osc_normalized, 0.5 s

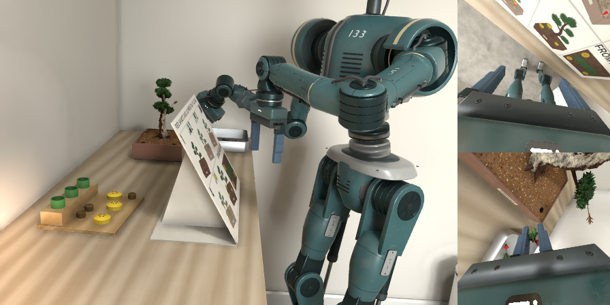R 338 -527 971, 23 -64 -73, 46 -59 66, 17. L 360 59 1019, 0 0 -100, 0 -100 0, 110. Base. Camera 895 1039 1317, -39 -88 -26, -92 39 5

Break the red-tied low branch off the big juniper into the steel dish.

[-0.471, -0.256, -0.243, 0.233, 0.441, -0.256, 1.00, 0.000, 0.000, 0.000, 0.000, 0.000, 0.000, -1.00, 0.000, 0.000, 0.000]
